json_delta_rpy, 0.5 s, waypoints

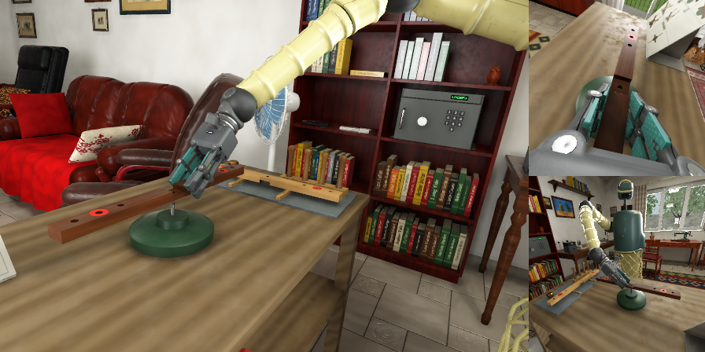R 824 303 890, -2 75 -66, 100 3 1, 34. Base. Camera 349 792 1124, 49 -82 -30, -85 -53 7

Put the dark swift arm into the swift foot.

{"arm": {"position": {"x": 0.3, "y": 0.7, "z": -2.9}, "rotation": {"roll": 0.1, "pitch": 0.4, "yaw": -0.4}, "grip": 0.00}, "base": {"forward": -0.3, "left": 0.1, "turn_left": 0.0}}
